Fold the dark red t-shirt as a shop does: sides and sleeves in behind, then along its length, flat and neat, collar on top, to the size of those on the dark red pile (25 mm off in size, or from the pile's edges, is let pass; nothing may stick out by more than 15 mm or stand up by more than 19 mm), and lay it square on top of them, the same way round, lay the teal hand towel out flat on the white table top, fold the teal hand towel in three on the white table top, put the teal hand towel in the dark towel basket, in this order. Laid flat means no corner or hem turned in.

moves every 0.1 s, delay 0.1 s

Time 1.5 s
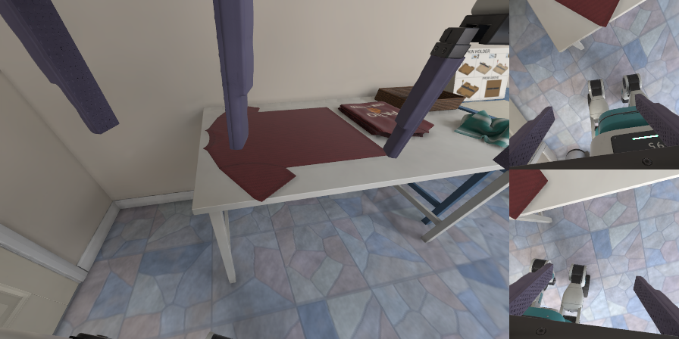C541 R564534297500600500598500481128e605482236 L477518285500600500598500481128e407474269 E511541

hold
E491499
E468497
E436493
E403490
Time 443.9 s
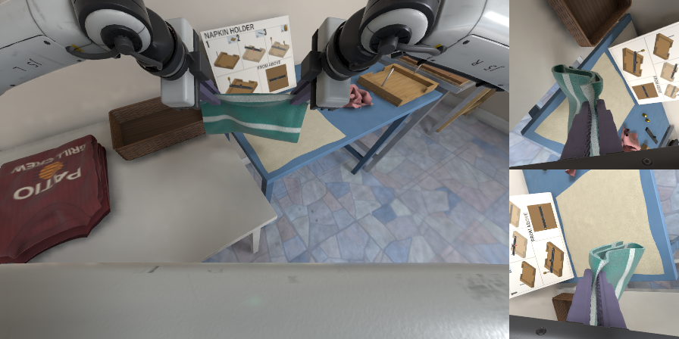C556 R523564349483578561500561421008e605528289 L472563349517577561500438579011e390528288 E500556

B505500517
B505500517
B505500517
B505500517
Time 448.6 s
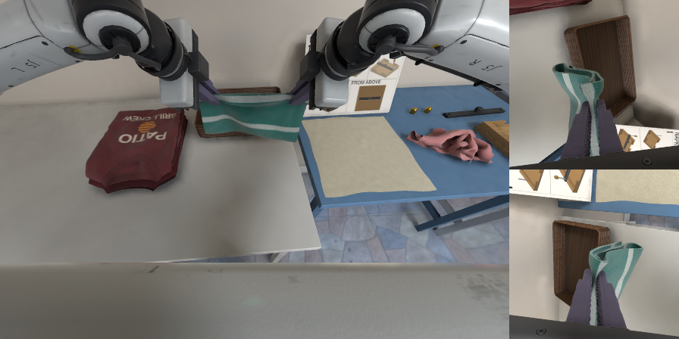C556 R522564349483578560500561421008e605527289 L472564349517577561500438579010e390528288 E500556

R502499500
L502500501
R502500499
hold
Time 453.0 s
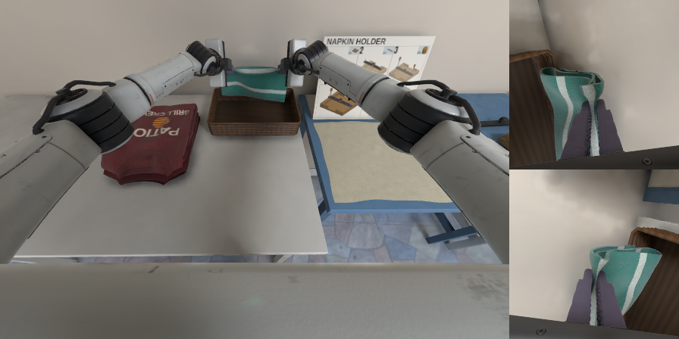C556 R523584430481550585501586449008e563544304 L473584430516550585499414551010e433544303 E500556

R500506501501500500500
L500501500
hold
hold
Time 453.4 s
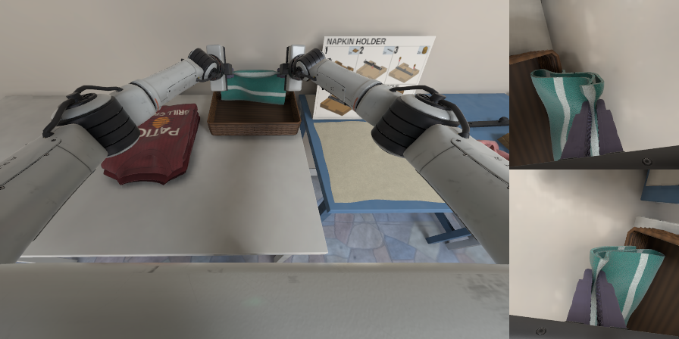C556 R523587431481549585501587450008e561546303 L472587430516549585499414550010e435546303 E500556

hold
hold
hold
R501499501 L501499501
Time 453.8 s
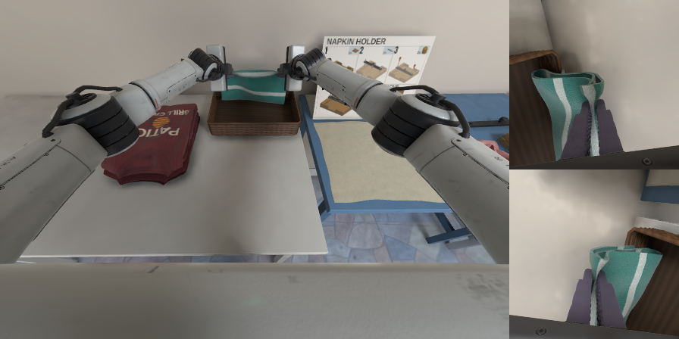C556 R523587431481549585501587450008e561546303 L472587430516549585499414550010e435546303 E500556

hold
hold
hold
hold
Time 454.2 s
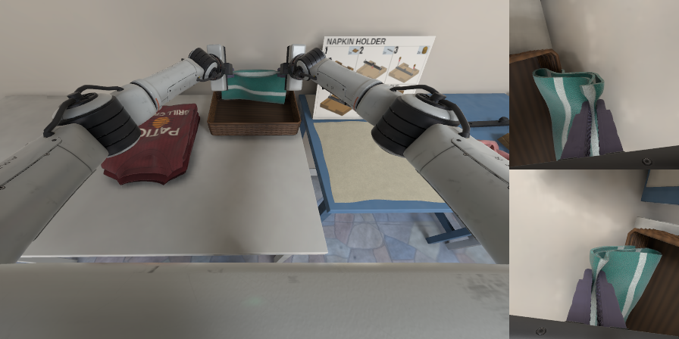C556 R523587431481549585501587450008e561546303 L473587430516549585499414550010e435545303 E500556

hold
hold
hold
hold
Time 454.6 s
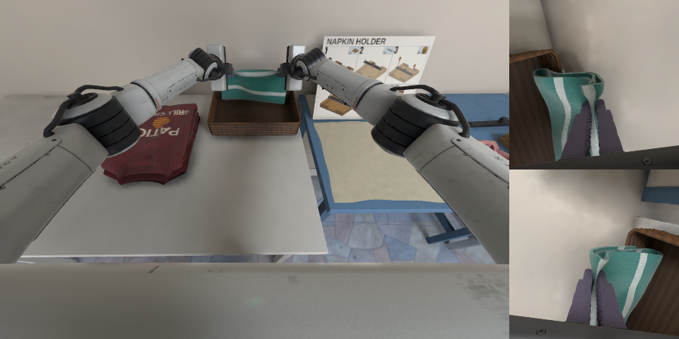C556 R523587431481549585501587450008e561546303 L473587430516549585499414550010e435545303 E500556

hold
hold
hold
R500503499499500500500 L499503499
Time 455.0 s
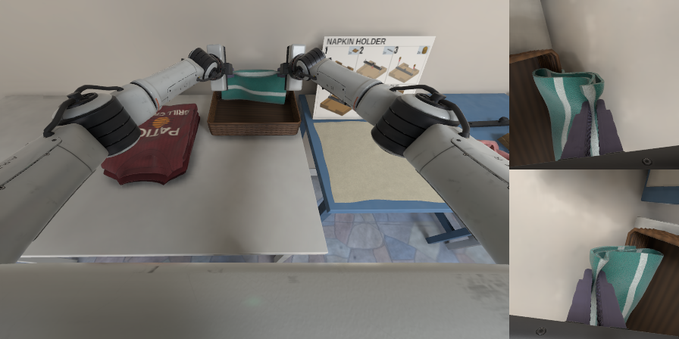C556 R523587431481549585501587450008e561546303 L473587430516549585499414550010e435545303 E500556

R500507498 L500507497499500500500
R500508497498500500500 L500508496498501500500
R501508495498500500500 L500507495498501501500
R500506493497500500500 L500506493497500500500
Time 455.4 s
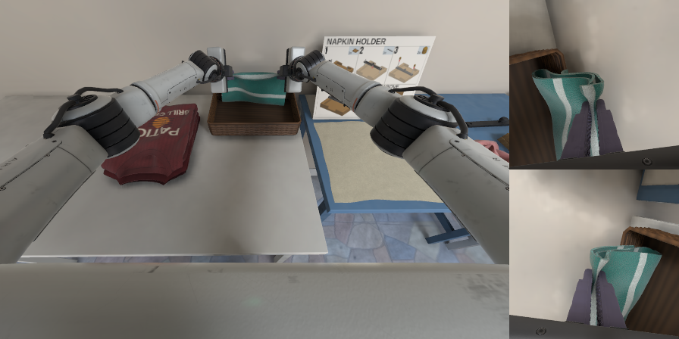C556 R523590430481551584501585448008e561546303 L472589429516551584499414552010e434546303 E500556

R500506491496501500500 L500506492496500500500
R500505489496501500500 L500506490496501500500
R500505487495500500500 L500506488495501500500
R501506485494500500500 L500506486494500500500
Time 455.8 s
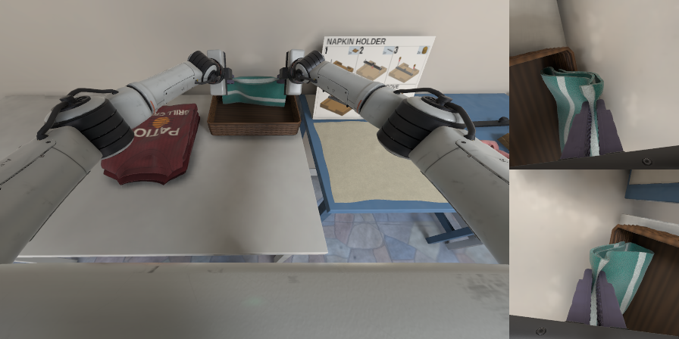C556 R523592426482556581500583443008e565547303 L473592426517555581500417556010e431547302 E500556

R500507484493501500500 L500506485493500500500
R500508483492501500500 L500508484492501500500
R500508482491500500500 L500509484491501500500
R500509482491500500500 L500509484491501500500
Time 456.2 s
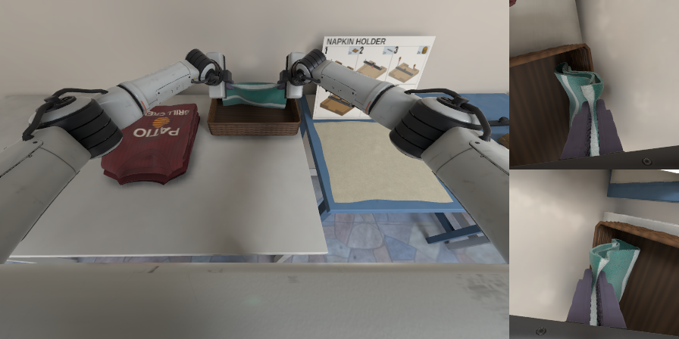C556 R523595419483563575500577436008e570546302 L473595419517563575500423564010e426546302 E500556

R501510483491501500500 L500509484491501500500
R500511484490501500500 L500511484490501500500
R500512484490500500500 L500512485490500500500
R500514485490500500500 L501513486491500500500
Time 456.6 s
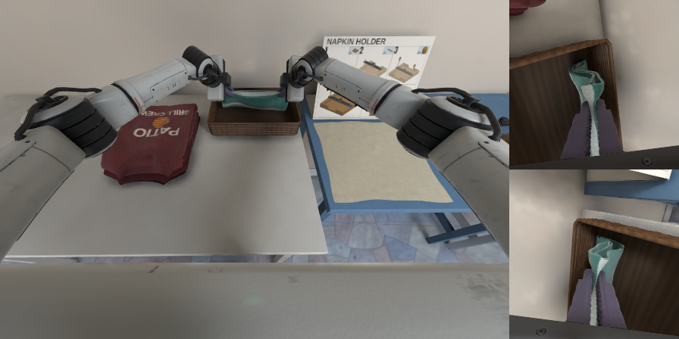C556 R523600412483573566499567426008e572546302 L473600412518573566501433574010e425546302 E500556

R501515485491501500500 L501515486491501501500
R500516485491501500500 L500517487490501501500
R500517486490501500500 L500517488490500500500
R500518489491500500500 L500517488491500500500
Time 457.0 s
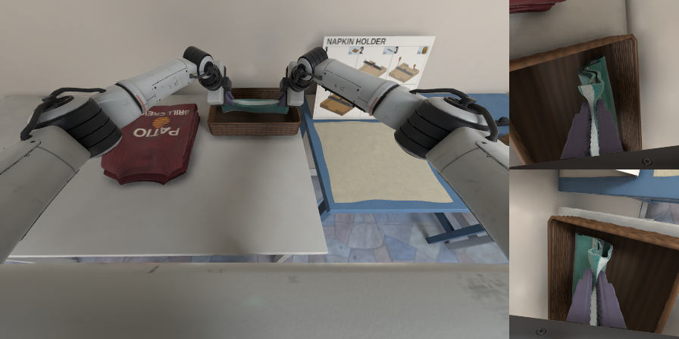C556 R523606405484582556499556417008e571546302 L473606406518582555502444583010e427546302 E500556

R500518490492500500500 L499518489492500500500
R500517491493500500500 L500517491493500500500
R500516492493500500500 L500516493493500501500
R500514494495500500500 L500513494
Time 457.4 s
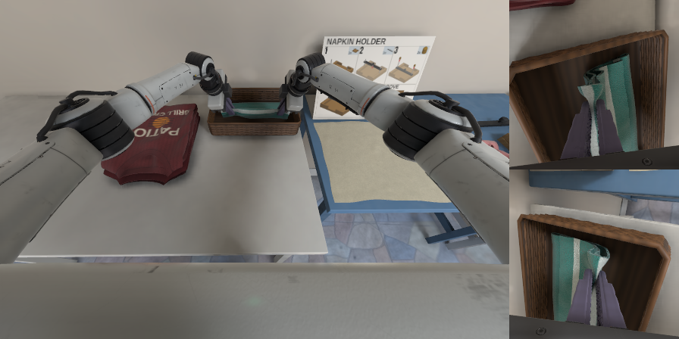C556 R523614401484588545498546411008e566548303 L473614402519588544502455589010e432547302 E500556

R500511496 L500511496498500501500
R500508497499500500500 L499509497498500500500
R501507498 L500507497
R500505499499500500500 L500505498
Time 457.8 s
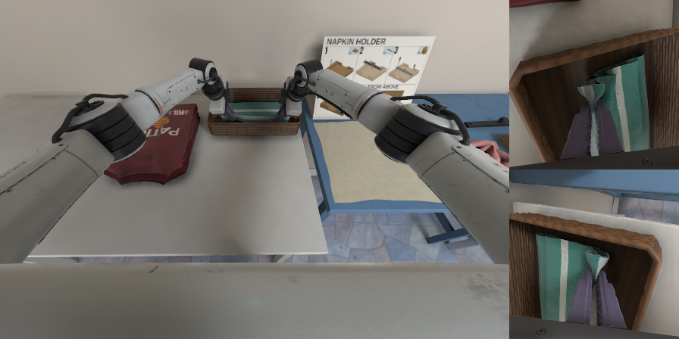C556 R523619399484590541498541409008e564549303 L473619400518590540502459591010e436548302 E500556

hold
hold
hold
hold
L499501500
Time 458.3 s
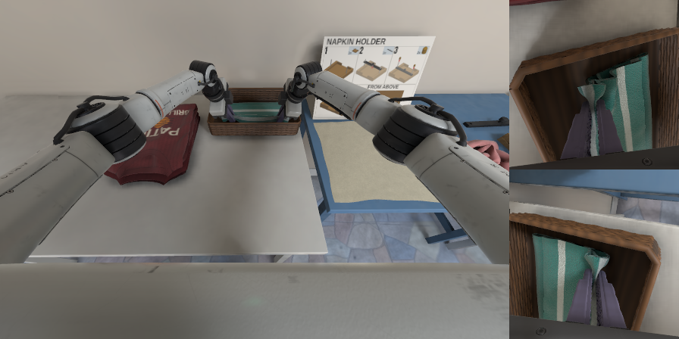C556 R523620398484590541498541409008e564550303 L473620399518590540502459591010e436549302 E500556

hold
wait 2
R501500499499500500510 L500500499500500500510
R501500498499500500514 L500500499500500500512
R500500498 L500500498498500500500
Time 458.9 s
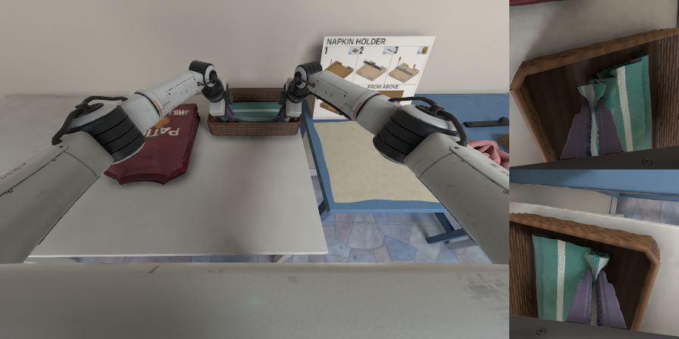C556 R523620398484590540498541409008e564550303 L473620399518590540502459591010e435549302 E500556

R500500498498500500500 L500499497
R500499497 L500499497
R499498497 L499500497499500500500
R500500496499500500500 L501500496498500500500
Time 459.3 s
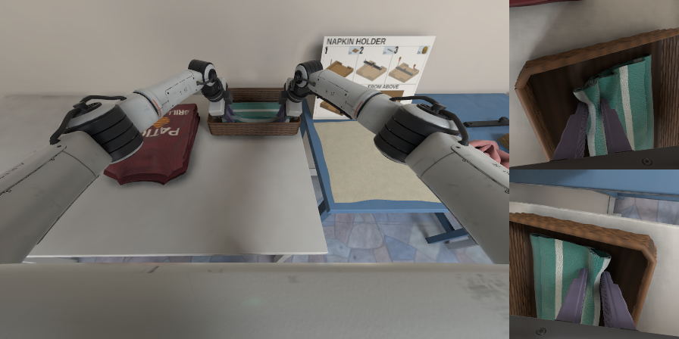C556 R523620397484591539498539408022e564549302 L473620398518590538502461592022e435549302 E500556

R500500496498500500500 L502499496498500500500
R500499496498500500500 L500498496498500500500
R499498496498500501500 L499498496498500500500
R500497496497500500500 L500497496497500500500
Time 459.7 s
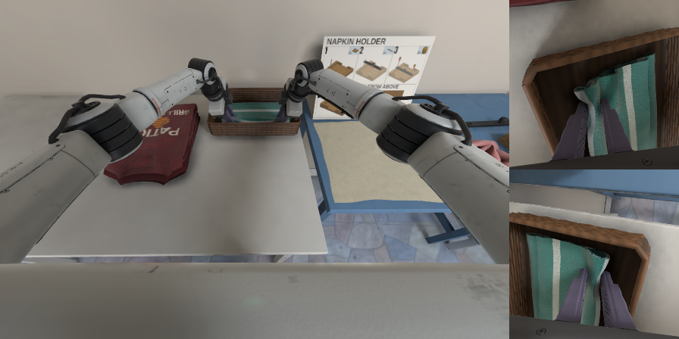C556 R523619395483592537498537407022e565549302 L473620396518592536502463593022e435549302 E500556

R500495495496500500500 L501495495497500500500
R499493495496500500500 L501493495497500500500
R500492495497500500500 L499493495497500500500
R501492495497500500500 L500492494497500500500
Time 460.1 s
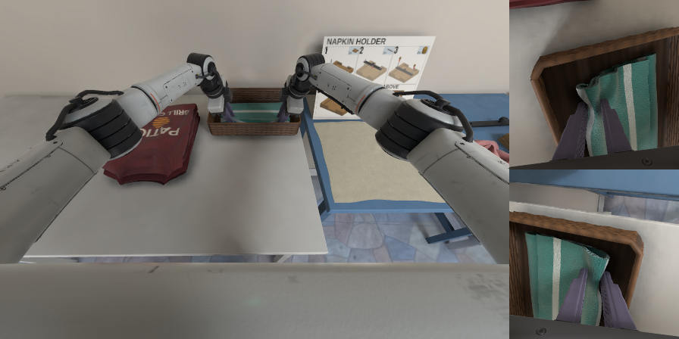C556 R523617393483593532498532405022e564548303 L473617394518593531502468595022e435547303 E500556

R501492494 L500491494497500500500
R500490494498500500500 L500489495497500500500
R500488495498500500503 L500488495498500501503
R500486495498500500500 L500487495498500500500
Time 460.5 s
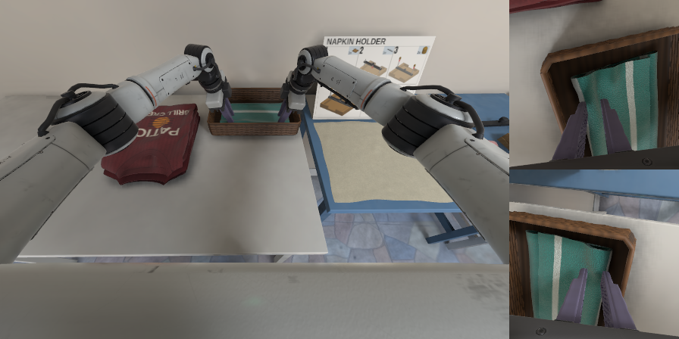C556 R523613391483594529498529404022e566546303 L473613392518594528502472596022e434545303 E500556

R500485495498500500504 L500486495498500500504
R500484496 L500484496
R500483498499500500508 L500483497499500500509
R500482499 L500482498
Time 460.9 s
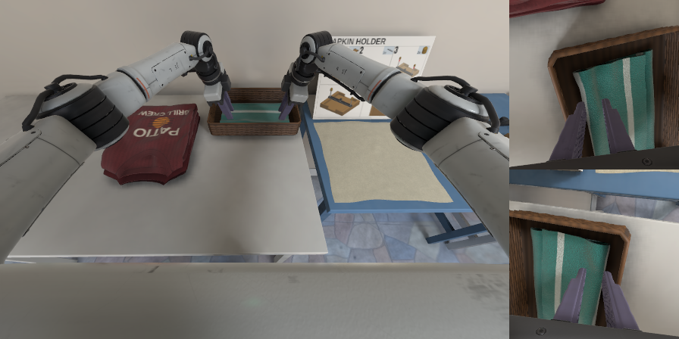C556 R523606389483595527498527404034e567542303 L473606390518595526502473596034e432542303 E500556

R499481499499500500509 L500481500500500500508
R500479499 L500480500
R500479499500500500508 L500479499500500500509
R500478500 L500477499
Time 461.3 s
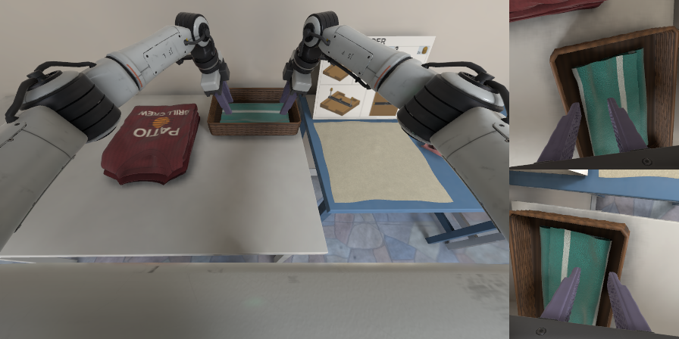C556 R523597389483595526498526403051e568538304 L473598389518595526502474596051e431538304 E500556

R500477500500500500509 L500477500500500500508
R500476500 L500476500
R500478500 L500477500
R500486500 L500486500
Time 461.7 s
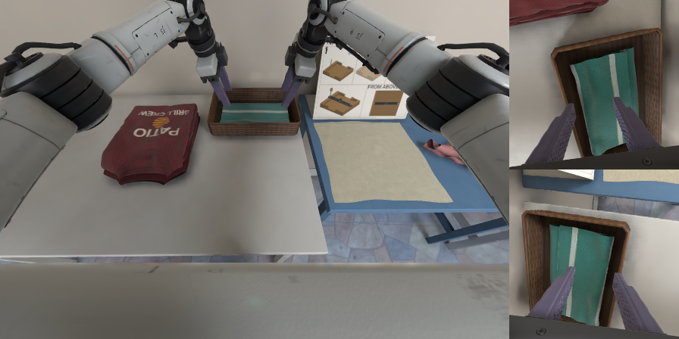C556 R523587389483595526498526403060e568533304 L473587389518595526502474596060e431533304 E500556

L500496500
R500500500
hold
hold
hold
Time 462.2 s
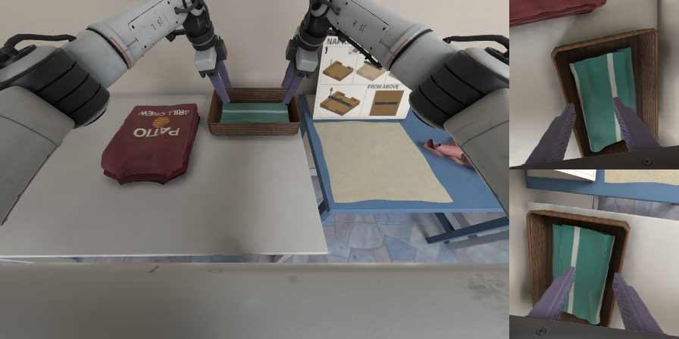C556 R523585388483595526498526403060e568531304 L473585389518595525502474596060e431531304 E500556

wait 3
R505498486500500500508 L495497487499500500509
R510495473499500500517 L489495473499500500517
R513494467 L486494466
R512494466499499500525 L487494465499499500526
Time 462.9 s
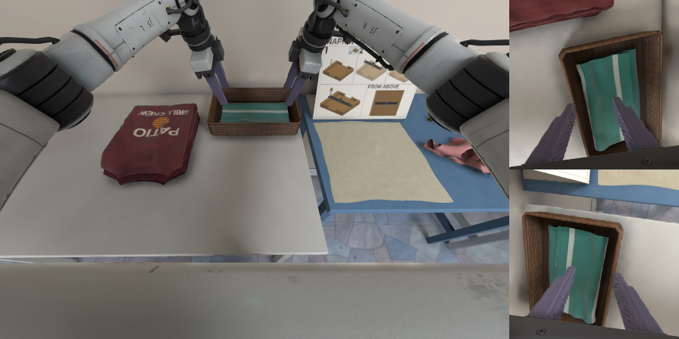C556 R526583383484595526498526403060e576532303 L471583384518595525502474597060e422532302 E500556

R513494467498499500500 L487494466498499500500
R513494468498499501513 L487494467498500500508
R513494468 L487494467
R513494467498500500509 L487494466498500500509
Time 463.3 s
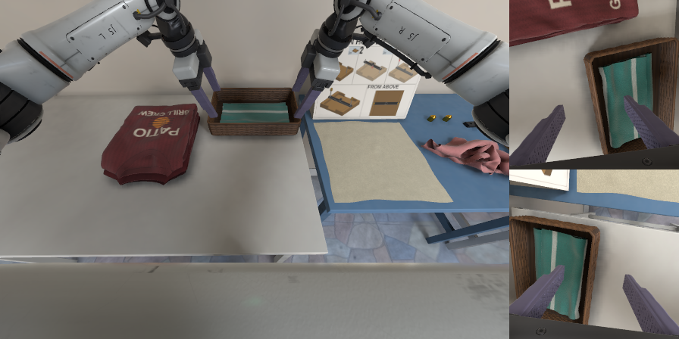C556 R531581368483595525499525403094e592533297 L465581369517595525501475597094e405533297 E500556

R512494467 L487494466
R512494468498500500508 L487494467498500499508
R512494468498499500500 L488494467
R513494468498499500509 L488494467498500500509
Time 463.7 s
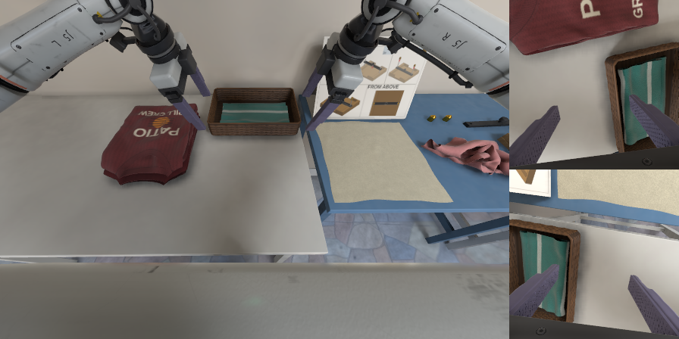C556 R537578354483596524499524403111e603533291 L459578354518596524501476597111e393533290 E500556

R513494468 L487494467
R512494468498500500508 L487494468498499500508
R512494468 L487494468
R511494471 L488495470498500500500
